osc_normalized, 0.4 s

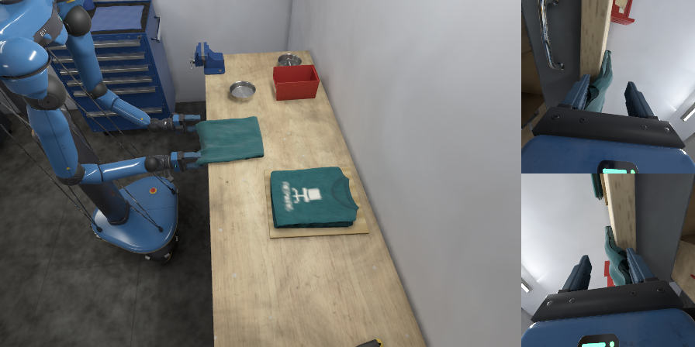R 477 -138 900, 100 -3 -1, -1 0 -100, 64. L 482 111 900, 100 -3 -1, 1 0 100, 65. Base. Camera 603 -1023 1991, 11 57 -81, 99 -15 3

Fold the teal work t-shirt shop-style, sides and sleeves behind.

[-0.006, -0.001, 0.057, 0.000, 0.000, 0.000, -0.13, -0.007, -0.002, 0.060, 0.000, 0.004, 0.003, -0.13, 0.000, 0.000, 0.000]
